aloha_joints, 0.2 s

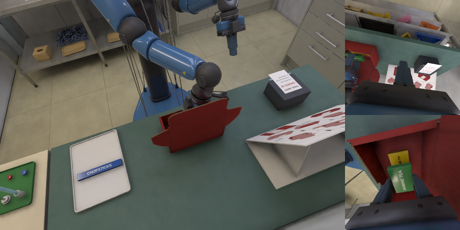R joints -30 38 55 -12 -100 120, 571 16 893, -1 -25 -97, 100 -1 0, 54. L joints 15 -19 142 8 -94 -13, 391 271 992, 50 0 -86, 0 100 0, 0. Torso joints 735. Base. Camera 931 -118 1514, -55 10 -83, 32 94 -10
[0.269, -0.324, 2.472, 0.134, -1.634, -0.220, 0.00, -0.526, 0.658, 0.952, -0.215, -1.740, 2.088, 0.57, 0.735, 0.000, 0.000, 0.000]

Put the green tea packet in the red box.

[0.272, -0.324, 2.472, 0.136, -1.634, -0.222, 0.00, -0.526, 0.664, 0.880, -0.212, -1.671, 2.102, 0.54, 0.735, 0.000, 0.000, 0.000]
